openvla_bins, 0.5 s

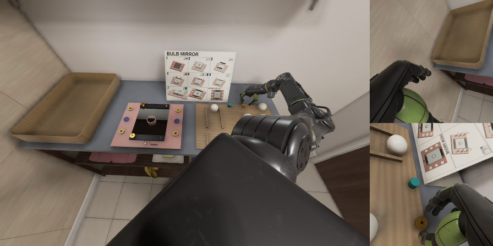R 392 -134 787, 0 57 82, -78 -51 36, 35, tips 15 22 124, 23 72 126, 6 72 125, -10 40 66, -21 39 60. L -489 63 161, 0 57 82, 70 59 -41, 96, tips 15 12 123, 21 -106 124, 4 -106 125, -13 -107 122, -28 -104 102. Base. Head -44 55. Camera 619, 0 -57 -82

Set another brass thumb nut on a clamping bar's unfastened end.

126 139 143 128 128 128 92 128 128 128 128 128 128 128 128 128 128 128 128 128 128 128 128 128 128 128 128 128 255 128 128 128 128 128 128 128 128 128 128 128 128 128 128 128 128 128 128 128 128
